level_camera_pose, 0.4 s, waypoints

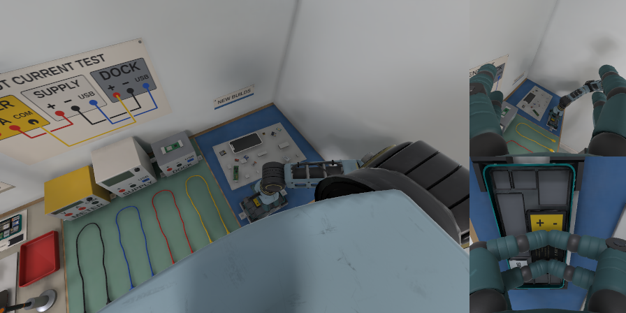R 112 697 207, 0 100 0, -48 0 88, 0, tips 19 -5 108, 19 6 108, -19 5 108, -19 -6 108. L -452 69 115, 73 7 68, 65 -40 -65, 112, tips 19 66 131, 19 -66 131, -19 -66 131, -19 66 131. Base. Head -28 60. Camera 720, 0 87 50, 100 0 0
R528674302500600500452500588000t500500500i500500500m500500500r500500500 L387517279573507568565460435112t500500500i500500500m500500500r500500500 B500500500 E500500

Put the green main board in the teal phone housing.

R528668302499600501452499588000t500504497i500492495m500494496r500506496
